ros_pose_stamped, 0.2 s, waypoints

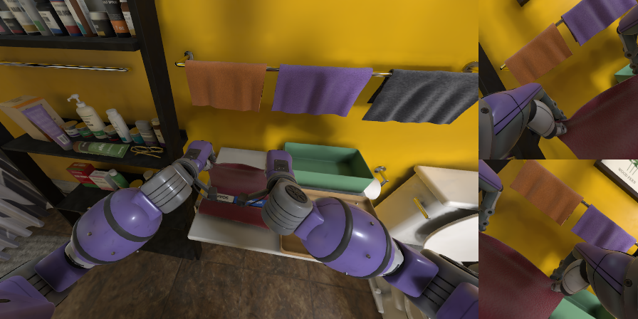R 519 -30 164, 53 0 -85, 85 0 53, 0, tips 14 37 125, 25 51 126, 7 53 127, -10 43 56. L 520 163 167, 53 0 -85, -85 0 -53, 3, tips 15 -33 126, 24 -50 126, 7 -51 127, -10 -44 55. Base. Head 9 45. Camera 174 13 534, 70 11 -70, 16 -99 0
right_pose: {position: {x: 0.5187, y: -0.0302, z: 0.1636}, orientation: {x: 0.680, y: 0.679, z: 0.196, w: 0.194}}
right_gripper: {position: 0.0000}
right_thumb: {thumb_x: 0.0144, thumb_y: 0.0375, thumb_z: 0.1251}
right_index: {index_x: 0.0245, index_y: 0.0513, index_z: 0.1260}
right_middle: {middle_x: 0.0067, middle_y: 0.0530, middle_z: 0.1268}
right_ring: {ring_x: -0.0102, ring_y: 0.0433, ring_z: 0.0557}
left_pose: {position: {x: 0.5204, y: 0.1630, z: 0.1669}, orientation: {x: -0.679, y: 0.681, z: -0.193, w: 0.194}}
left_gripper: {position: 0.0025}
left_thumb: {thumb_x: 0.0152, thumb_y: -0.0329, thumb_z: 0.1255}
left_index: {index_x: 0.0240, index_y: -0.0501, index_z: 0.1257}
left_middle: {middle_x: 0.0071, middle_y: -0.0508, middle_z: 0.1272}
left_ring: {ring_x: -0.0098, ring_y: -0.0435, ring_z: 0.0553}
base: {forward: 0.0000, left: 0.0000, turn_left: 0.000}
head: {pan: 0.161, tilt: 0.779}

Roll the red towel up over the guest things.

right_pose: {position: {x: 0.4857, y: -0.0288, z: 0.1618}, orientation: {x: 0.666, y: 0.666, z: 0.236, w: 0.238}}
right_thumb: {thumb_x: 0.0168, thumb_y: 0.0586, thumb_z: 0.1174}
right_index: {index_x: 0.0209, index_y: 0.0399, index_z: 0.1220}
right_middle: {middle_x: 0.0054, middle_y: 0.0418, middle_z: 0.1206}
right_ring: {ring_x: -0.0102, ring_y: 0.0434, ring_z: 0.0557}
left_pose: {position: {x: 0.4854, y: 0.1641, z: 0.1651}, orientation: {x: -0.670, y: 0.664, z: -0.237, w: 0.234}}
left_gripper: {position: 0.0000}
left_thumb: {thumb_x: 0.0171, thumb_y: -0.0561, thumb_z: 0.1179}
left_index: {index_x: 0.0205, index_y: -0.0389, index_z: 0.1212}
left_middle: {middle_x: 0.0052, middle_y: -0.0392, middle_z: 0.1210}
left_ring: {ring_x: -0.0098, ring_y: -0.0436, ring_z: 0.0553}
base: {forward: 0.0000, left: -0.0005, turn_left: -0.001}
head: {pan: 0.163, tilt: 0.779}
